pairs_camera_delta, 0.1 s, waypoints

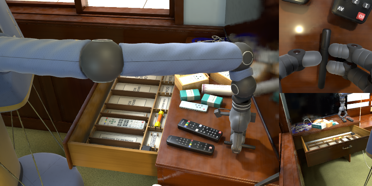R 348 186 1307, 8 80 60, 28 -60 75, 8, tips 0 -18 158, 15 13 159, -15 12 160. Base. Camera 1823, -7 -79 -61

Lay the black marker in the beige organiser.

position x=-33 y=-36 z=-3 rotation rx=-1.9 ry=-7.8 rz=-7.0 grip=-8 thumb thumb_x=+0 thumb_y=+3 thumb_z=-1 index index_x=+0 index_y=-1 index_z=+0 middle middle_x=+0 middle_y=-2 middle_z=-1 | base forward=+0 left=+0 turn_left=+0.0
